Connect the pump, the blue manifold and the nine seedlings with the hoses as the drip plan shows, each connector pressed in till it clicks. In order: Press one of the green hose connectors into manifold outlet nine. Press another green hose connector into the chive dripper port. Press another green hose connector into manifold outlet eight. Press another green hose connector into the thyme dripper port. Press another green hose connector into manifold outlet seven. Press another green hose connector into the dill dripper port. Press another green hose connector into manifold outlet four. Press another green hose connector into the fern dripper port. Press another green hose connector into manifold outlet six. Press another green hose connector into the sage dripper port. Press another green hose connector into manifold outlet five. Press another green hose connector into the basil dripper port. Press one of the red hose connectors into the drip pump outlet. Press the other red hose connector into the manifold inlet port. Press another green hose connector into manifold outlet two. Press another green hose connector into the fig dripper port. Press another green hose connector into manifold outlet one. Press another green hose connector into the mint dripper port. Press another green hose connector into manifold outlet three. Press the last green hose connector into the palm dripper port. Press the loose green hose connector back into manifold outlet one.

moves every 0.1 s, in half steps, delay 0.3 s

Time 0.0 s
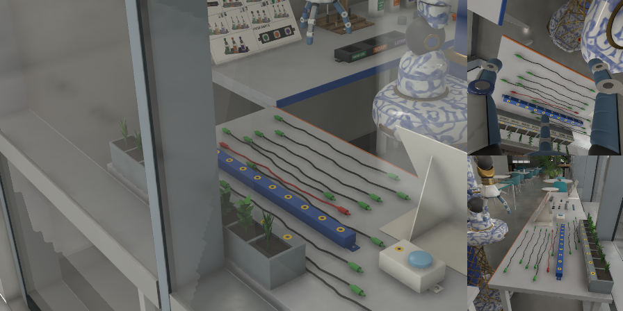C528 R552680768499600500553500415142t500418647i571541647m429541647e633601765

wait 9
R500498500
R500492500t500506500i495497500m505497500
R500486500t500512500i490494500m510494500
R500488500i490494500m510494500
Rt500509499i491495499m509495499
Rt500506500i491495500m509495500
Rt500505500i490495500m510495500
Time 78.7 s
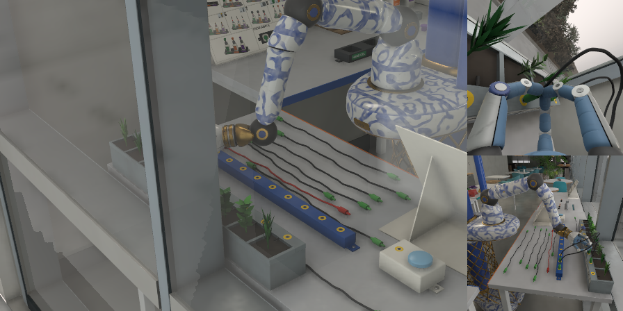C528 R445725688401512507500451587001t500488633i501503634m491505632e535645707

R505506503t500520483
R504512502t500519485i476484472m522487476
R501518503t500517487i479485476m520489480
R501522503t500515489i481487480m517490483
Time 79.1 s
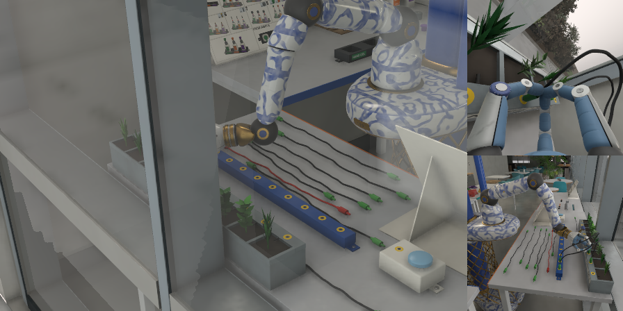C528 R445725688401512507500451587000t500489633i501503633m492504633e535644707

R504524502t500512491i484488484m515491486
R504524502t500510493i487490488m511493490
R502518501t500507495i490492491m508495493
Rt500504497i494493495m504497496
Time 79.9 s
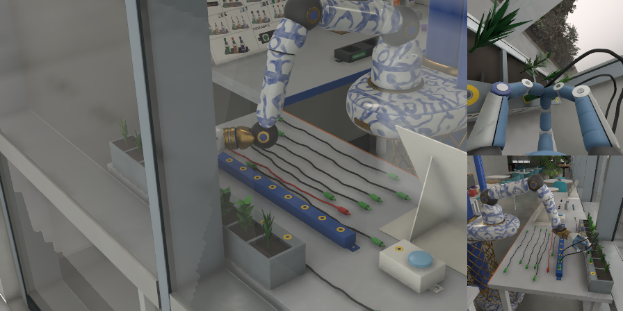C528 R445727688401512507501451587000t500489633i501504634m493506633e535647707

R503500503t500503498i497495496m503497497
R503496503t500498498i506500498m497500498e498492508
R501492503t500490500i516506499m490505499
Rt500485500i522509499m486507500
Rt500485500i523510499
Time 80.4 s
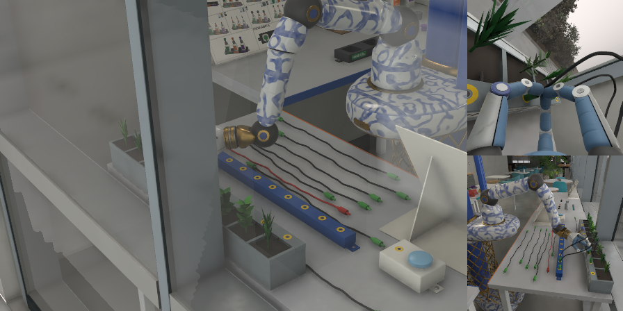C528 R445727688401512507500451587001t500488634i501504634m492506633e535645707

Rt500493499i518508499
Rt500499499i509504500m497502500
Rt500502499i500500501
Ri496498502
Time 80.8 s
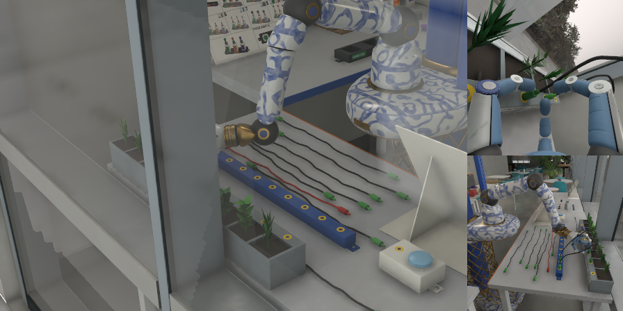C528 R446726689401513507500451587034t500473634i522513632m480512633e535644708

Rt500501500i495498501
hold
hold
hold
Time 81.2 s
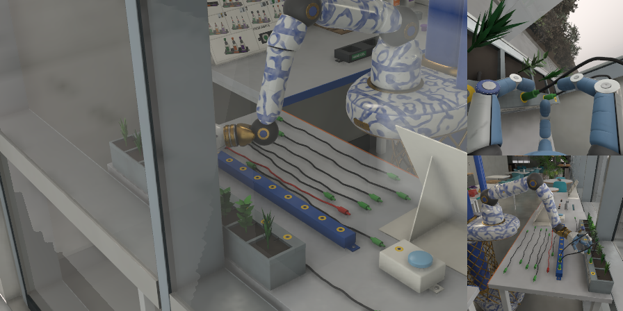C528 R445726689401513507500451587037t500474632i525514633m478513633e535644708

R513496500
R528490497
R548488496
R562488495
R576486493
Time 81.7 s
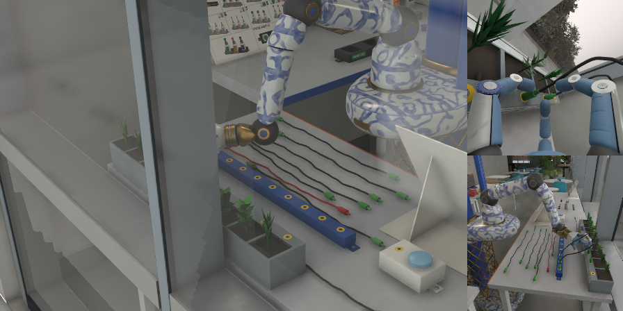C528 R446726689401513507500451587036t500474633i523513633m478513633e535644708

R584484490502500496500
R583480477507492479500
R578476461517480459500
R565484455527470446500
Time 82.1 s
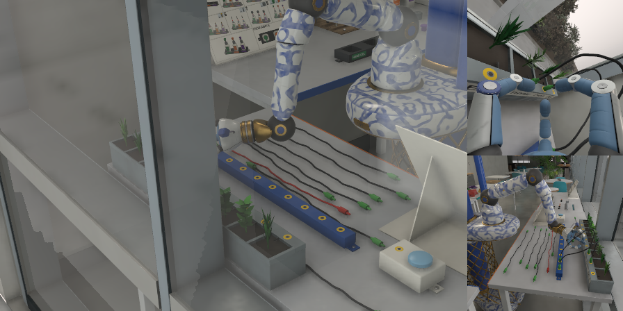C528 R456723688401513507499451587035t500474633i523513633m478513633e539638706

R554498454535464439500
R545510450537458440500
R543514449535454443500
R537516453529456452500
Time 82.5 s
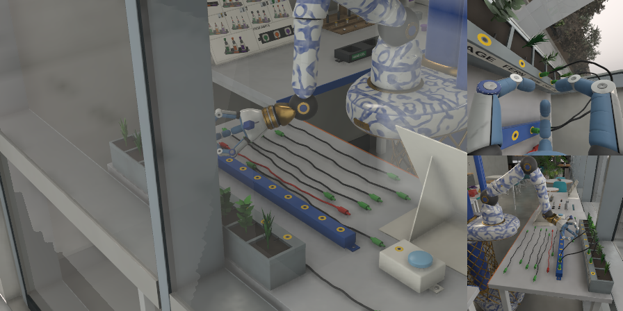C528 R474720680407536497476445580035t500474633i523513633m478513633e548622709

R530516459521460459500
R526516463519462463500e522492481
R522514466514466469500e504500491
R518514466510468474500e469510525
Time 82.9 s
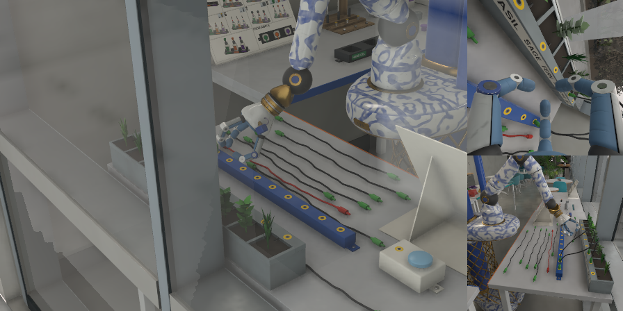C528 R483723672427567487439444555035t500474633i522513633m478513633e557611713

R517516473511470476500
R518516475511468476500
R523524469513458471500
R528534458515444463500
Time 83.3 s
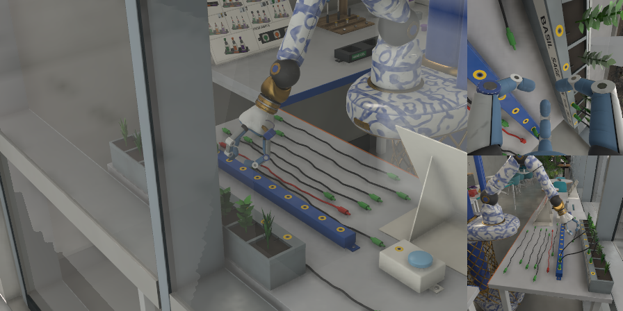C528 R489727664449584481416455530035t500474633i522513633m478513633e557611712

R532548449513436466500
R537562444510434478500
R533564453507450490500
R519554473503474495500
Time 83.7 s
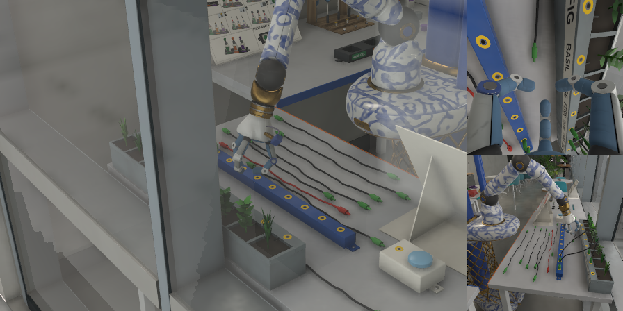C528 R494732656475594479404474497035t500474633i522513633m478513633e540622725

R507534490
hold
R500502500499500502500
hold
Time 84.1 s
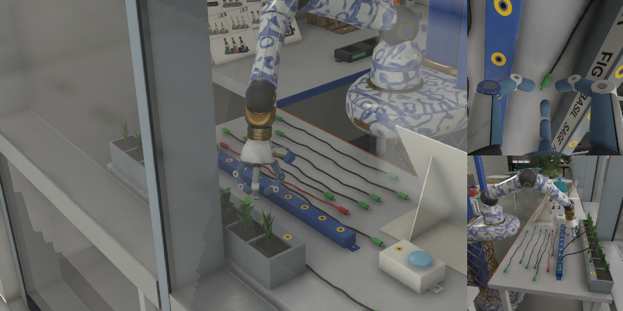C528 R501745647493597479408485463035t500474633i522513633m478513633e530639724

hold
R490520480500496500500t500502500i497498500m502498500
R479540459501494498500t500501499i498498499m502498499
R484546464501494498500t500504498i494496497m507496497
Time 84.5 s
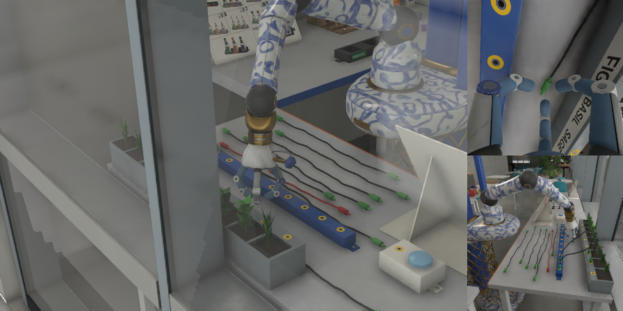C528 R501746646493597478409485463035t500474633i522513633m478513633e530640724

R493538486t500503500i497499500m503499500
R501526498t500501500i498499499m502499499e501512487
R500520500t500503499i495498498m504498498
R500514500t500502502i497498501m503498501
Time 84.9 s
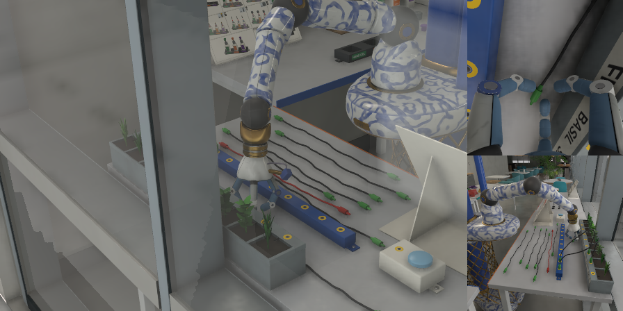C528 R498752641495598479409486460032t500475632i521512632m479511632e528649719

Rt500502503
Ri498499502m502499502
R500510500t500501503i497498501m502498502
Rt500501502i496498500m503498501
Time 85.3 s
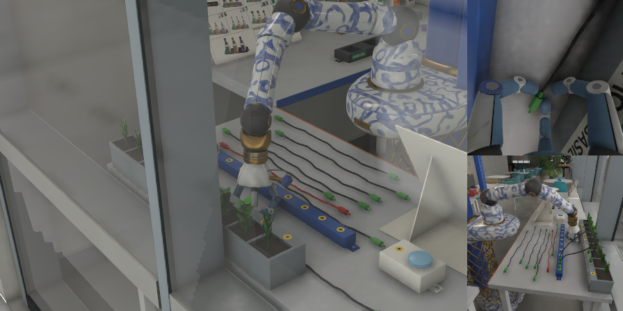C528 R498756641495597478410486459020t500481629i515509630m485509630e528651717

Rt500502502i496497500m503498501
Rt500497502i496497500m499500501
Ri496497500
Ri495497499
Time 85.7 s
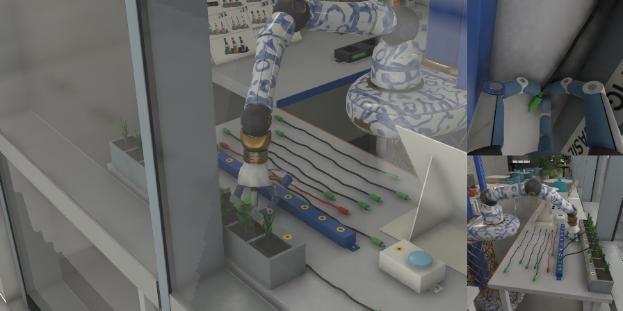C528 R498756641494597478410486459015t500483630i513508633m487508632e528651717

Ri495497500
Ri495497500
Ri495497500
Rt500497503i495497499
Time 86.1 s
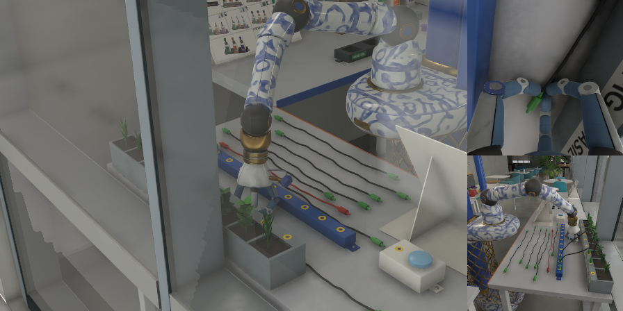C528 R498756641494597478410486459010t500484629i509505633m489507631e528651717

Ri495497499
Rt500499503i498499499m499500501
Rt500502501i494497496m504498498
Rt500506499i490495492m509495495
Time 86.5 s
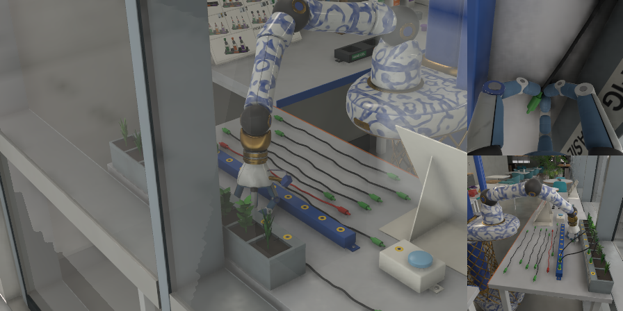C528 R498756641494597478410486459008t500483630i505503633m488507631e528651717

Rt500507497i488493489m511493492
Rt500507498
R502508501i489493490m509494494
hold
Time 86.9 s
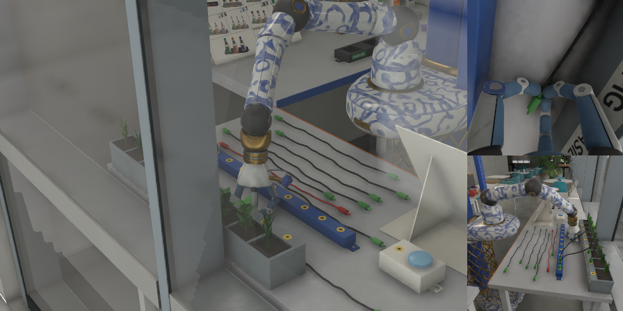C528 R498756641494597478410486459004t500485629i503502632m490506631e528651717

R502508501
hold
R504508502t500506498i488492490
hold
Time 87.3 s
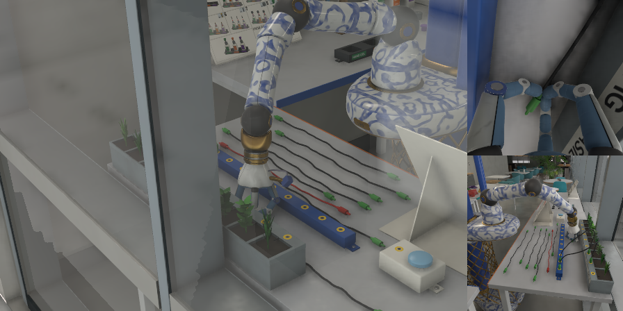C528 R499756641494597478410486459002t500486629i502502631m491506630e528651717

hold
Rt500506498
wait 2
R504506502
R504502502m509493493
R501496503
R499490502
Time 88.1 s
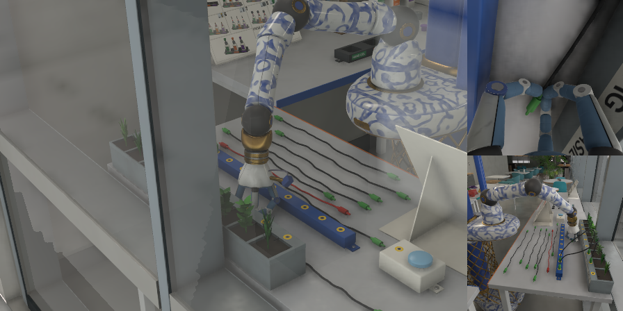C528 R499756641494597478410485459002t500487629i502503632m492506630e528650717

R500482500t500506498i489493491m508494494
R502472501t500504499i491494493m506495496
R500464504m507495495
R498454514500504500500
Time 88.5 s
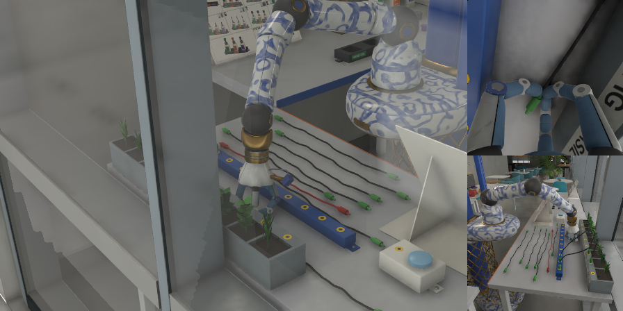C528 R499756641494597478410486459002t500486630i502502632m491506631e528650718

R492436545501514498500t500505498
R490422579499524497500
R487420609498538495500t500506498i490493491m508495494
R484428625499550493500t500507497i489492490m509494493e533410586
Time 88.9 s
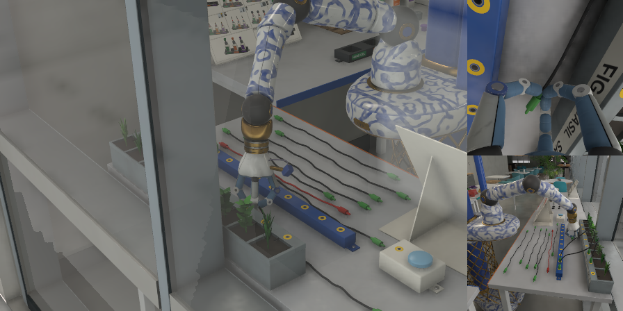C528 R499750642494597478410485460002t500486630i502502633m491506632e529645720

R481436632497558492500i487492489m510493492e543416584
R480438634494560495500t500508496i487491487m511493491
R480436634485560504500
R479436627475562517500
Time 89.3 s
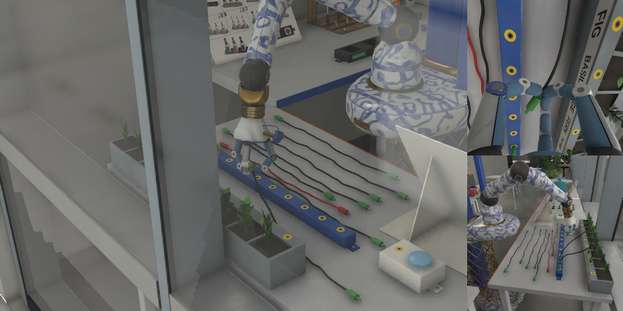C528 R497734659491597478403487480002t500486631i502502633m491506632e534627736

R480436614463562527500
R482438597455560534500
R481440575447558537500
R482438549440552539500
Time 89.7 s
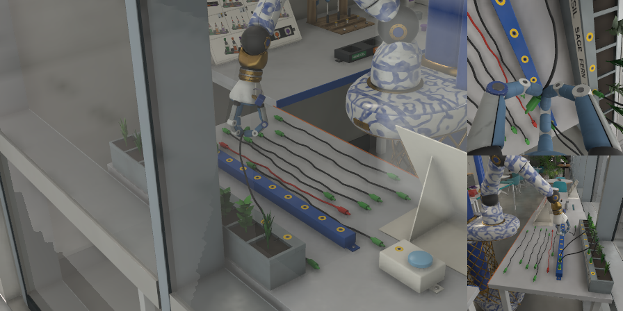C528 R491719689477594474405484529002t500486631i502502633m491506632e548609753

R478438528435542545500e521486479
R476448513438530553500e468516503
R476474500446518559500
R478506485457508559500
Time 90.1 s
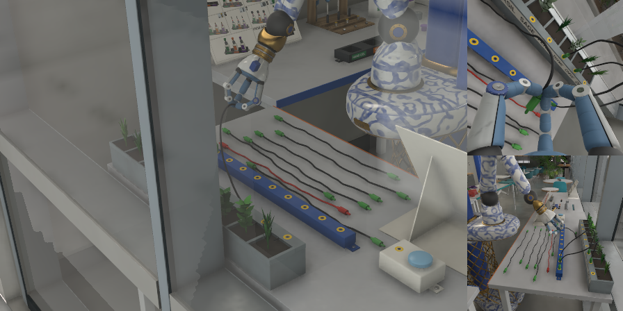C528 R487708704446575461427481566002t500486631i502502633m491506632e568596750

R485562484471502544500e342634526
R492614490485500522500e352656524
R496640494494500508500e380660513
R501642494t500507497i489492490m509494493e409652502
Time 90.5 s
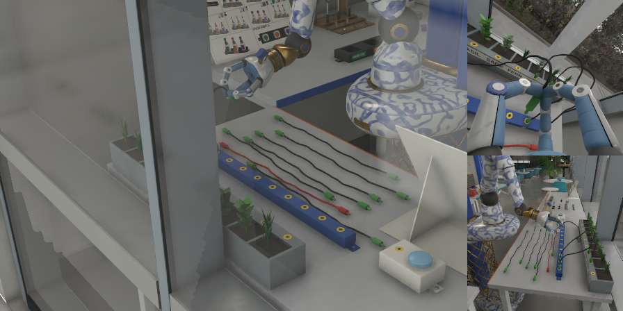C528 R482698705417525451447490584002t500486631i502502633m491506632e553605751

R502612496t500506498i490493491m508495494e443618496
R503572499t500507497i489492490m509494493
R501534498t500508496i487491488m511493491
Rt500505498i490493491m508495494
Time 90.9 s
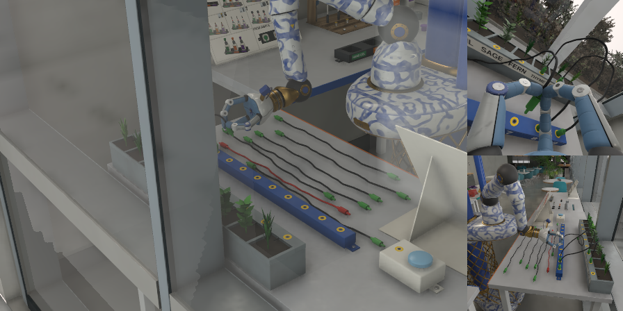C528 R480724704415513450448490585002t500486631i502503633m491506632e528636755

R500500500
hold
hold
R500500500
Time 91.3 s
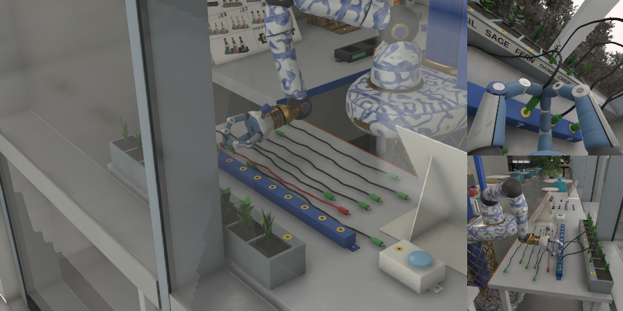C528 R480733704415513450448490585002t500486631i502503634m491506632e524646754

hold
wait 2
R498504499503508508500
R497510497503518517500e485548500
R497514497504522520500t500506497i490492490m509494493e483568512
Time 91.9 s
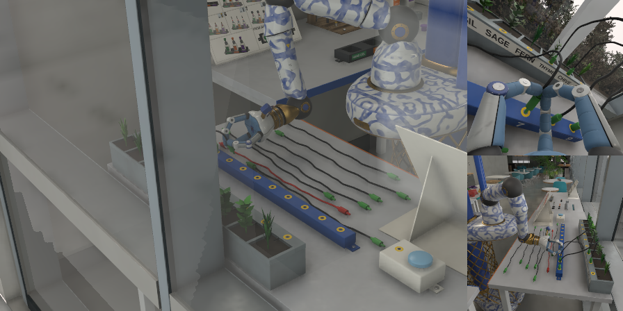C528 R481733704415513450448490585002t500486631i502503634m491506632e524646754

R496512498504522520500e486570516
R496512500503514512500i490493491m508495494e492554516
R491512500i490492490m509494493e497530521
R488512503i490493491m508495494e500518520
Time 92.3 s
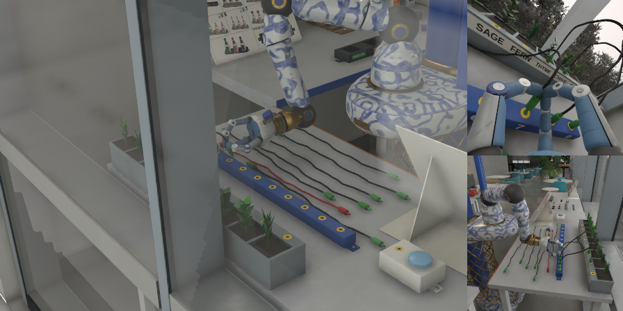C528 R480735703409507458458484589002t500486631i502503634m491506632e522654754

R488512503e501518518
R490512502e501516518
R495510502e502516521
R501508503i489492490m509494493e503516523
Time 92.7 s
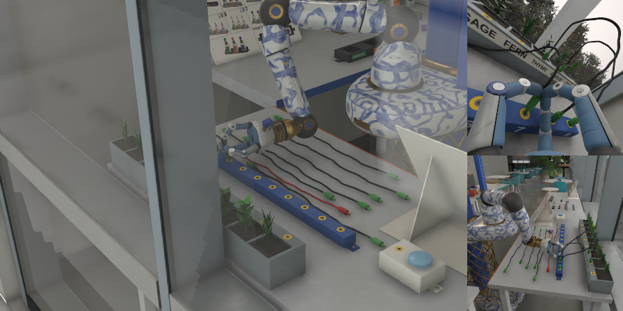C528 R478737704407502464465481592002t500486631i502503634m491506632e521662758

R509506504t500507497i488491489m510493492e503512523
R519504507t500508495i487491487m511492490e503516521
R526502505t500509495i486490486m512492490e503516521
R522504506e504518524
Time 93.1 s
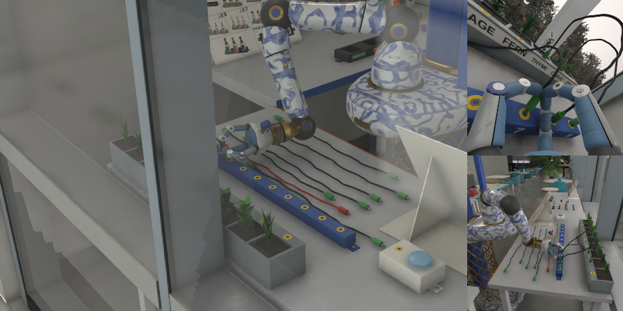C528 R477738704406502465465480592002t500486631i502503634m491506633e522665762

R514506504e503514521
Re502510514
R504504500
hold
